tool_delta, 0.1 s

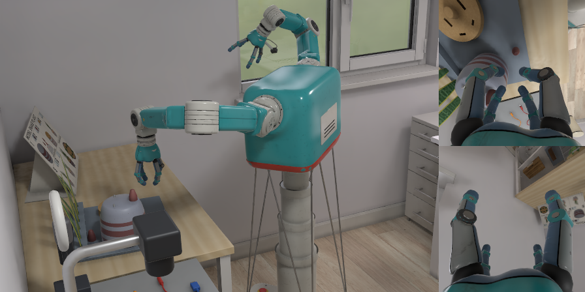R 80 485 2354, -58 76 28, -80 -46 -40, 126, tips 0 -73 123, 72 0 123, 0 72 123, -72 0 123. L -266 740 1679, -1 100 0, 72 1 70, 36, tips 0 25 123, 25 0 123, 0 -25 123, -25 0 123. Base. Camera 920, -2 35 94, 100 5 0

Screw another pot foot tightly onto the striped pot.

R500500500t500500500i500500500m500500500r500500500 L501511537500500460499i500500499m500500500r500500500 B500500500
